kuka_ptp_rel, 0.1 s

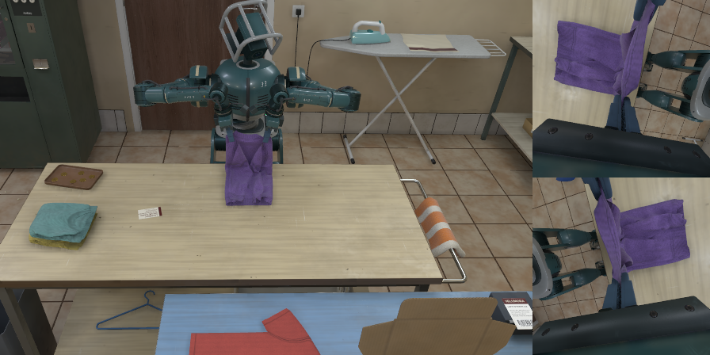R joints 108 36 -85 113 115 -87 -11, 361 -67 1043, -6 21 -98, 100 1 -6, 3. L joints 105 37 -82 113 114 -90 -10, 363 70 1041, -6 -20 -98, -100 0 7, 3. Torso joints 339. Base. Camera 1992 -24 2050, -80 5 -59, 4 100 3

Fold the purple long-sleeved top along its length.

R: PTP_REL {A1 0.12, A2 -0.52, A3 -1.30, A4 -2.42, A5 0.67, A6 0.18, A7 -1.62}
R: GRIP(0.0)
L: PTP_REL {A1 0.24, A2 -1.15, A3 -1.34, A4 -3.37, A5 1.03, A6 -0.61, A7 -2.10}
L: GRIP(0.0)
SET_torso({t1 -1.0})
